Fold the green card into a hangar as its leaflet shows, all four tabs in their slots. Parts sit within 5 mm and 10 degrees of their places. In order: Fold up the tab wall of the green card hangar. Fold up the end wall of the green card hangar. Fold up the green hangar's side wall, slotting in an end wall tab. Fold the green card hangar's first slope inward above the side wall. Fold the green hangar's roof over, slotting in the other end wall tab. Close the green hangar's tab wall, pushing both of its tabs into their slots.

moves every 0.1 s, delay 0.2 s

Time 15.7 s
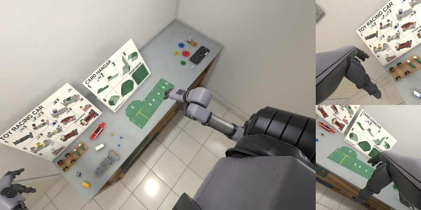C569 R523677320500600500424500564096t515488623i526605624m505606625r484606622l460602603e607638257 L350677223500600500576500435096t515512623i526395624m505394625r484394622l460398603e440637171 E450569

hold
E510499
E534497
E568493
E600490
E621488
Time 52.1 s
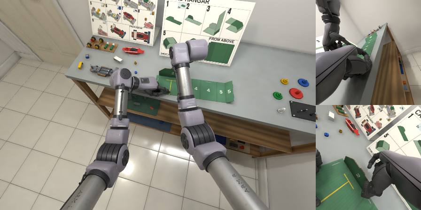C564 R525642371502600495473505596024t515519609i523573610m505544575r489540566l473538559e533617274 L499661342539592500410538479000t533422595i526390622m505460564r489463559l473464555e460629260 E497564

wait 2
R500501500 Li499514503
hold
R500500500 Li499513503
R500500500
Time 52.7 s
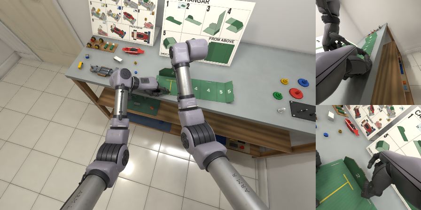C564 R524642371502600495473505596024t515519609i523573610m505544575r489540566l473538559e533617274 L499661342539592500410538479000t533422595i526390622m505460564r489463559l473464555e460629260 E497564

hold
hold
R501499497
R502497495 Li499513504
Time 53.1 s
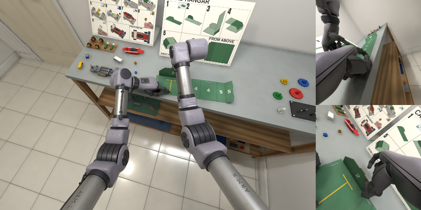C564 R525642371502600495473505596024t515519609i523573610m505544575r489540566l473538559e533616274 L499661342539592500410538479000t533422595i526390621m505460564r489463559l473464555e460629260 E497564

R507494494
R514490493
R525488492500499500500
R533489492501497501500
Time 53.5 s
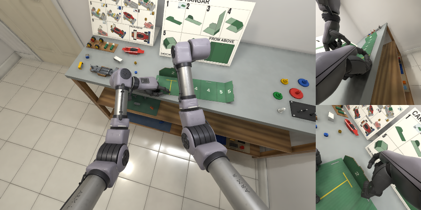C564 R528639369502600495473505596024t515519609i523573610m505544575r489540566l473538559e534618274 L499661342539592500410538479000t533422595i527389621m505460564r489463559l473464555e460629260 E497564

R541494492502494502500
R546499492502490502500
R550504492503487502500
R553507491505485503500
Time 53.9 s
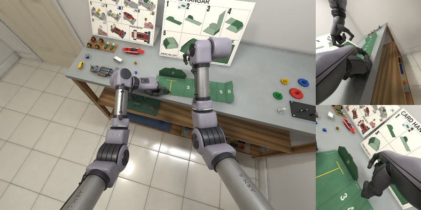C564 R545636366500600498464502593024t515519609i523573610m505544575r489540566l473538559e548623273 L499661342539592500410538479000t533422595i526390621m505460564r489463559l473464555e461629260 E497564

R556508490505483504500
R554508491505484504500
R555509492505484503500
R554510491505485503500 Li499514504
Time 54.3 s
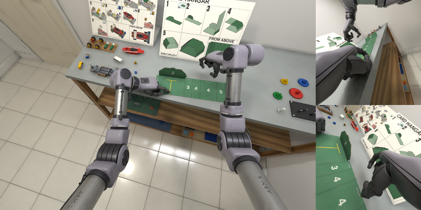C564 R565639363496600504446495584024t515519609i523573610m505544575r489540566l473538559e566626271 L499661342539592500410538479000t533422595i526390621m505460564r489463559l473464555e460629260 E497564

R551511491504488503500
R546513492502492502500
R538516493501496502500
R529518495
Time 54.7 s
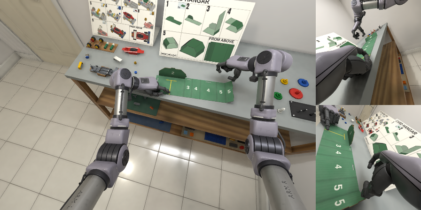C564 R590644360491599509430487570024t515519609i523573610m505544575r489540566l473538559e592621265 L499661342539592500410538479000t533422595i526390621m505460564r489463559l473464555e460629260 E497564

R517520496500500500500
R507520498
R498518499
R493514500
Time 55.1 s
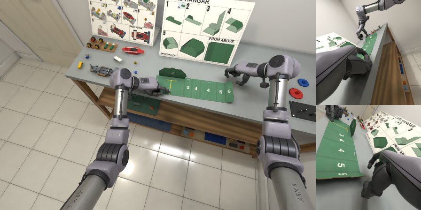C564 R598652358490599510429486569024t515519609i523573610m505544575r489540566l473538559e597620264 L499661342539592500410538479000t533422595i526390621m505460564r489463559l473464555e460629260 E497564

R492509500
R494504501
Li499513505
hold
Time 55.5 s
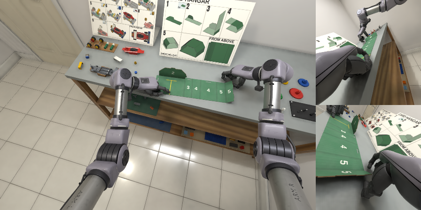C564 R596656359490599510429486569024t515519609i523573610m505544575r489540566l473538559e595622264 L499661342539592500410538479000t533422595i526390621m505460564r489463559l473464555e460629260 E497564

hold
Li499515504
Li499516504
hold
Li499514503
Li499512503
hold
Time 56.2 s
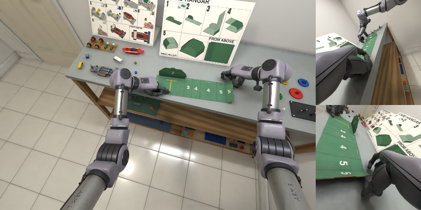C564 R595656359490599510429486569024t515519609i523573610m505544575r489540566l473538559e595622264 L499661342539592500410538479000t533422595i526390621m505460564r489463559l473464555e460629260 E497564

hold
R503499498
R505496498
R507490497
R505483498
R497476499
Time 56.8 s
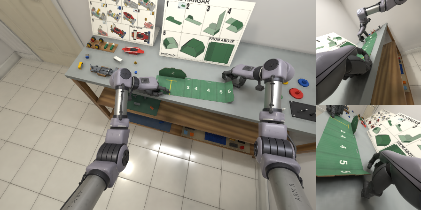C564 R597654359490599510429486569024t515519609i523573610m505544575r489540566l473538559e595621263 L499661342539592500410538479000t533422595i526390621m505460564r489463559l473464555e460629260 E497564

R485473502
R470476504499501500500
R459479505499503499500
R454484505498507499500
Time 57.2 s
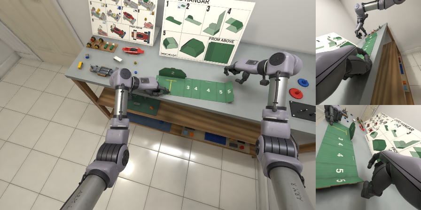C564 R594644359490599510429486569024t515519609i523573610m505544575r489540566l473538559e596620264 L499661342539592500410538479000t533422595i526390621m505460564r489463559l473464555e460629260 E497564

R453490505496512498500
R454495505495515497500
R455497504495516497500
R455498504494516497500
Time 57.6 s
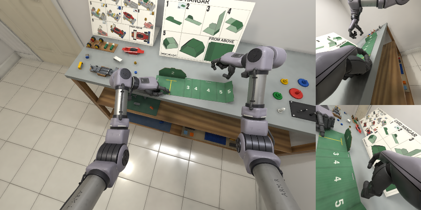C564 R572637362495600506442492581024t515519609i523573610m505544575r489540566l473538559e577625269 L499661342539592500410538479000t533422595i526390621m505460564r489463559l473464555e460629260 E497564

R455498504494516497500
R456499504495515497500
R457501504496514497500
R459505505497510497500
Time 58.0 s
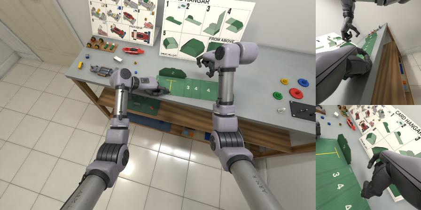C564 R555637363498600499460500592024t515519609i523573610m505544575r489540566l473538559e560626271 L499661342539592500410538479000t533422595i526390621m505460564r489463559l473464555e460629260 E497564

R460509504498506498500
R465512503499503499500
R468513502
R476511500
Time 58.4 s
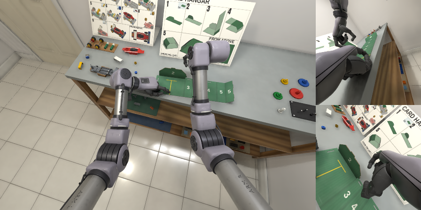C564 R536640365501600495473505596024t515519609i523573610m505544575r489540566l473538559e539622272 L499661342539592500410538479000t533422595i526390621m505460564r489463559l473464555e461629260 E497564

R484508497
R492506495
R497503495
hold
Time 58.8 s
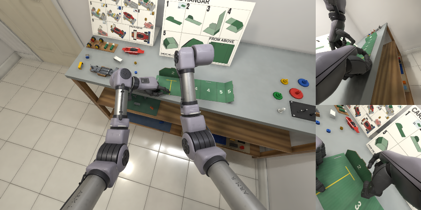C564 R528643365501600495473505596024t515519609i523573610m505544575r489540566l473538559e534623270 L499661342539592500410538479000t533422595i526390621m505460564r489463559l473464555e460629260 E497564

hold
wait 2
R500501498
R500501497
R499500496
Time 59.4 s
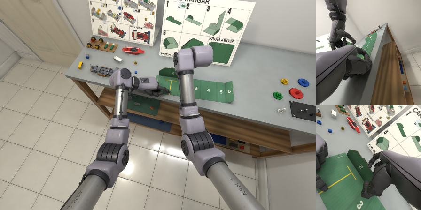C564 R528643364501600495473505596024t515519609i523573610m505544575r489540566l473538559e533623269 L499661342539592500410538479000t533422595i526390621m505460564r489463559l473464555e460629260 E497564

R499500497
R499501497
hold
hold
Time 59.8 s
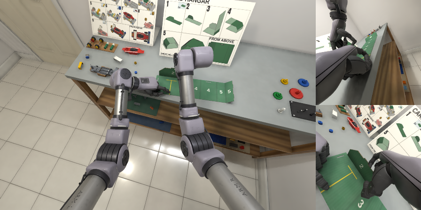C564 R528643363501600495473505596024t515519609i523573610m505544575r489540566l473538559e533624268 L499661342539592500410538479000t533422595i526390621m505460564r489463559l473464555e460629260 E497564

hold
R501499501
R503498503
R509494504
R516491503
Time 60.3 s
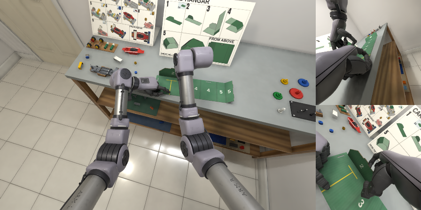C564 R528643363501600495473505596024t515519609i523573610m505544575r489540566l473538559e533624268 L499661342539592500410538479000t533422595i526390621m505460564r489463559l473464555e460629260 E497564

R524488500500499500500
R532488498500497500500
R539491496502494501500
R543497495503491502500
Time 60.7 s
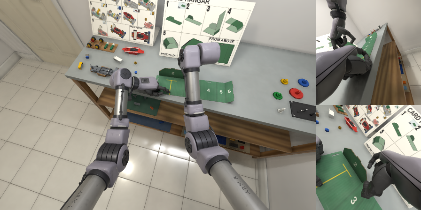C564 R535640365501600495473505596024t515519609i523573610m505544575r489540566l473538559e538623271 L499661342539592500410538479000t533422595i526390621m505460564r489463559l473464555e460629260 E497564

R548503494504487503500
R550506494504484503500
R551507493505483503500
R551507493505484504500
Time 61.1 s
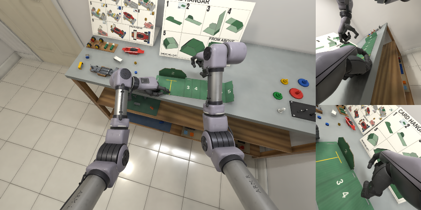C564 R553638363500600500460500592024t515519609i523573610m505544575r489540566l473538559e555626271 L499661342539592500410538479000t533422595i526390621m505460564r489463559l473464555e460629260 E497564

R549507494505485504500
R550508494505485504500
R547510494504488503500
R544512494503492502500
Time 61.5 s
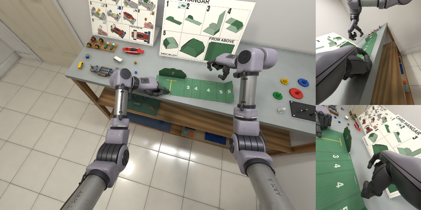C564 R577641361494600507437491577024t515519609i523573610m505544575r489540566l473538559e585624267 L499661342539592500410538479000t533422595i526390621m505460564r489463559l473464555e460629260 E497564

R537515494501496501500
R530518494
R518521496500500500500
R507521498
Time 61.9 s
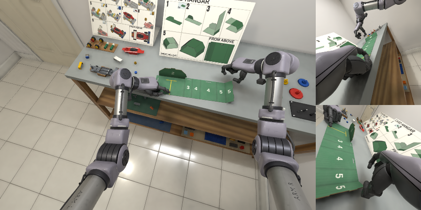C564 R595646359490599509429487569024t515519609i523573610m505544575r489540566l473538559e596620264 L499661342539592500410538479000t533422595i526390621m505460564r489463559l473464555e460629260 E497564

R498518499
R493513500
R493508500
R494504500
